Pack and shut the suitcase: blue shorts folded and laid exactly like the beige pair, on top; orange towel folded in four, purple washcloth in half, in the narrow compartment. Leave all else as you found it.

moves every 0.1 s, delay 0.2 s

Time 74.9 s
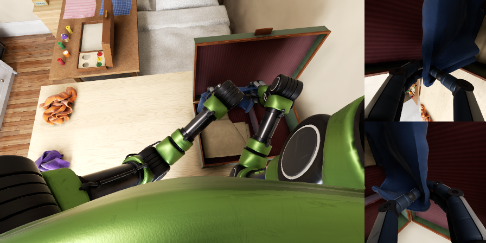C569 R579676357490564576492423564001t500487643i512505647m488506647e549656252 L532676351490564576508577436001t500514642i512496648m488496647e471647266 E492569

hold
hold
hold
R499499499
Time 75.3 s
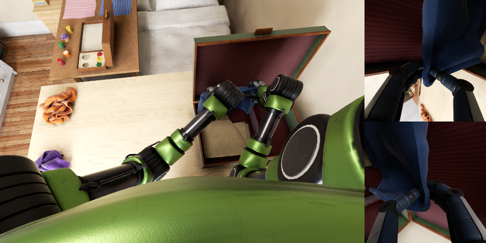C569 R579676357490564576492423564001t500487643i512505647m488506647e549656252 L531676351490564576508577436001t500514642i512496648m488496647e471647266 E492569

hold
hold
hold
hold
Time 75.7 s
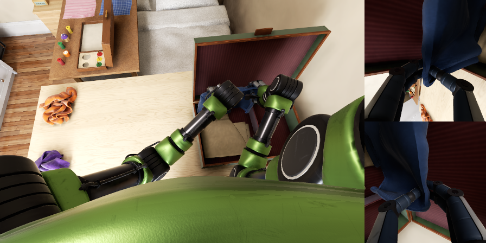C569 R579676357490564576492423564001t500487643i512505647m488506647e549656252 L531676351490564576508577436001t500514642i512496648m488496647e471647266 E492569

hold
hold
hold
hold
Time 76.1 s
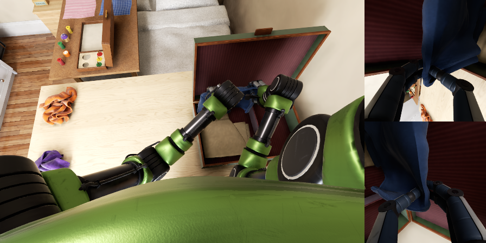C569 R579676357490564576492423564001t500487643i512505647m488506647e549656252 L531676351490564576508577436001t500514642i512496648m488496647e471647266 E492569

hold
hold
hold
hold
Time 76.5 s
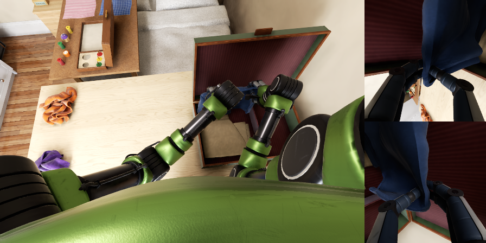C569 R579676357490564576492423564001t500487643i512505647m488506647e549656252 L531676351490564576508577436001t500514642i512496648m488496647e471647266 E492569

hold
hold
hold
hold
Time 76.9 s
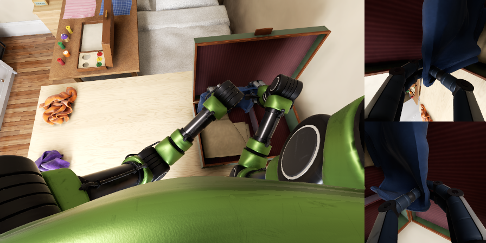C569 R579676357490564576492423564001t500487643i512505647m488506647e549656252 L531676351490564576508577436001t500514642i512496648m488496647e471647266 E492569

hold
R499502499499500500500 L499502499499500500500
R500505500 L499506500498500500500
R500510500497500499500 L499511500497500500500
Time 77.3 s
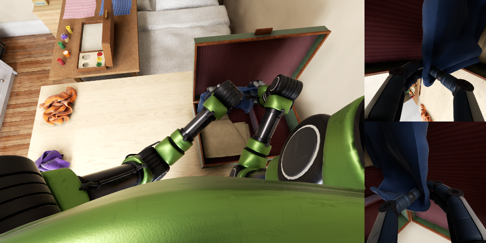C569 R579676357490564576492423564001t500487643i512505647m488506647e549656252 L531676351490564576508577436001t500514642i512496648m488496647e471647266 E492569

R500514501496500499500 L500514501496500499500
R500519501494500499500 L500519501494500499500
R500523500493500499500 L500523500493500499500
R500524498492500499500 L499525498492500499500
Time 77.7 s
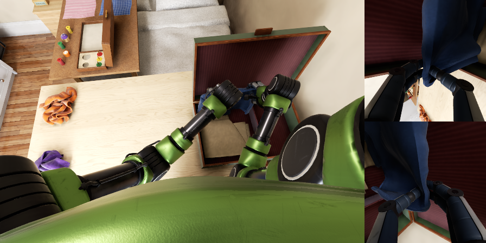C569 R579680358490567574491426567001t500487643i512505647m488506647e550656253 L532680351490567574508574434001t500514642i512496648m488496647e471647267 E492569

R500525495492500499500 L499525495492500499500
R500523491492500499500 L500523491493500498500
R501522486493500499500 L501522486493500499500
R501520482494500499500 L501520482493500499500
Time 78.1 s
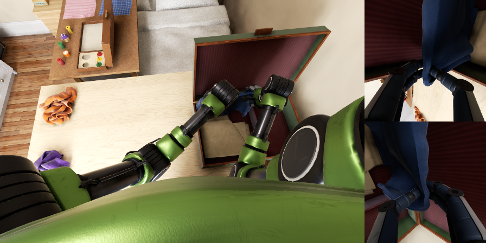C569 R580689357491574567491432573001t500487643i512505647m488506647e550656255 L532689351491573567509568427001t500514642i512496647m488496647e472646268 E492569

R502519479494500499500 L502519479493500499500
R502517479494500499500 L502518478494500499500
R502516479493500498500 L502518478494500499500
R502517479493500498500 L502518479494500499500
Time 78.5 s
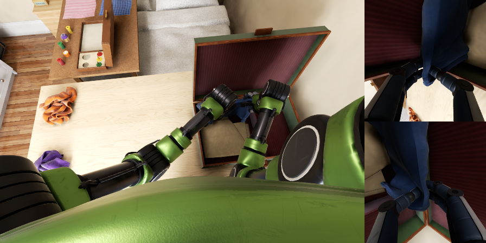C569 R580696352491578562490438578001t500487643i512505647m488506647e550656253 L533696345492579561510562422001t500514642i512496647m488496647e471647268 E492569

R502518479493500499500 L502517480493500499500
R502518479494500499500 L502517480493500499500
R502518479494500499500 L501518479493500499500
R502517479494500499500 L501518478494500499500
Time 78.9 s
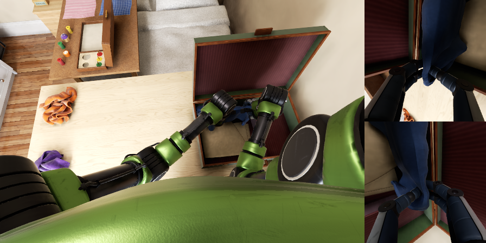C569 R581702346493583556489444582001t500487643i512505647m488506647e548656251 L534702339492582556511557418001t500514642i512496647m488496647e470647266 E492569

R502517478493500499500 L502518478494500499500
R503517479493500499500 L502517478493500499500
R502517479493500499500 L502517479493500499500
R502517479493500499500 L502517479493500498500
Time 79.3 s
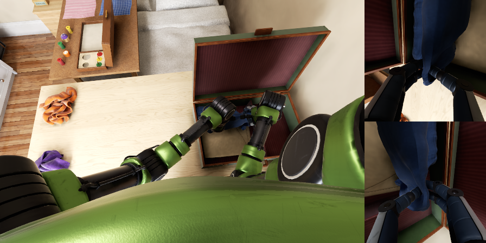C569 R582709338493587549489451586001t500487643i512505647m488506646e547656248 L535709331493587549511550414001t500514642i512496647m488496647e470648264 E492569

R502516478493500498500 L502517479494500498500
R502516478493500498500 L502517478493500499500
R502516478493500499500 L502516478493500499500
R502517478493500499500 L502516478493500499500
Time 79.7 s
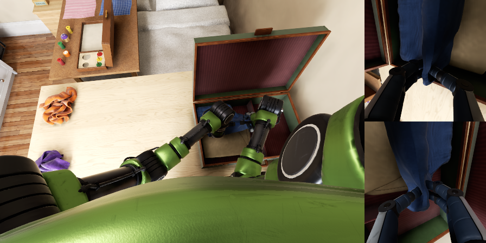C569 R583715331494591541488458590001t500487643i512505647m488506646e546656246 L535715324494591542512542410001t500514642i512496647m488496647e469649263 E492569

R503517478493500499500 L502517478493500499500
R503517478493500499500 L502517478493500499500
R502516479493500499500 L502517478492500499500
R502517478493500498500 L502517479492500498500
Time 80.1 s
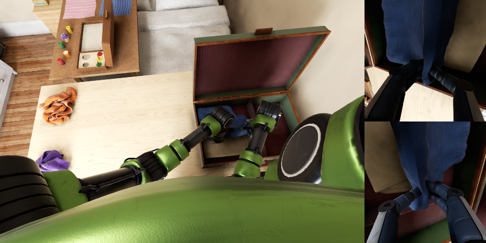C569 R584721324495594534488466593001t500487643i512505646m488506646e545655245 L537721317495594535512535407001t500514642i512496647m488496647e469649263 E492569

R502516479493500498500 L502517479492500498500
R502515480493500499500 L501515481494500499500
R501512483494500499500 L501512483495500499500
R501509487495500499500 L501509486496500499500
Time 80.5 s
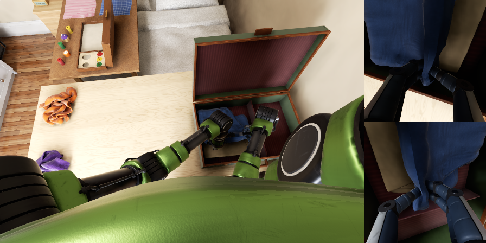C569 R585727317497596526487474596001t500487643i512505646m488505646e544655244 L537727310496597526513526404001t500514642i512496647m488496647e470649262 E492569

R501507490 L500507489496500499500
R500503494498500500500
hold
hold
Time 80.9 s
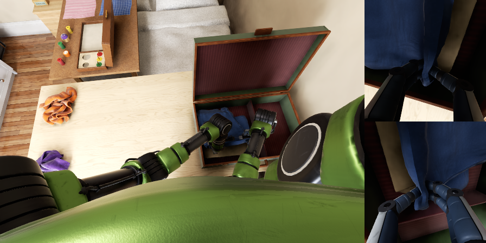C569 R586731312497598521487479597001t500487643i512505646m488505646e544655243 L538730306497598521513521403001t500514642i512496647m488496647e470649262 E492569

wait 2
R500500497499500499500 L500500498499500500500
R500501495498500499500 L500500496498500500500
R501502493497500499500 L500501493497500499500
R501503491495500499500 L500503492496500499500
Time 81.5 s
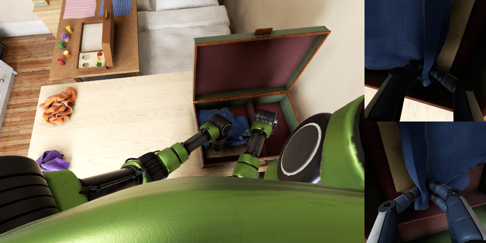C569 R586731312497598520487479597001t500487643i512505646m488505646e544655243 L538731306497598520513521403001t500514642i512496647m488496647e470649262 E492569

R501505489494500499500 L500505490494500499500
R501506487492500499500 L501506489493500499500
R502508487492500499500 L501507488492500499500
R502508487491500499500 L501509487491500499500
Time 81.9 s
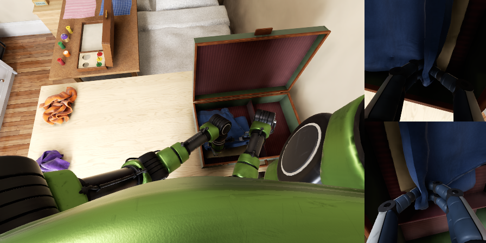C569 R586732309498599515487484598001t500487643i512505646m488505646e544655244 L538732303498599516513516402001t500514642i512496647m488496647e471648263 E492569

R501509487492500499500 L500510488491500499500
R501510488492500499500 L500511489492500498500
R501510489493500499500 L500510491493500498500
R501509491494500499500 L500510492494500499500
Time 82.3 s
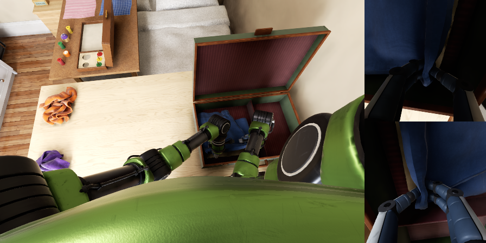C569 R587735306499600507487493599001t500487643i512505646m488505646e545655246 L539734300499600508513508401001t500514642i512496647m488496647e473647265 E492569

R500507493495500499500 L500507494495500499500
R500506495 L499506495
R500503497498500499500 L499503497498500500500
hold
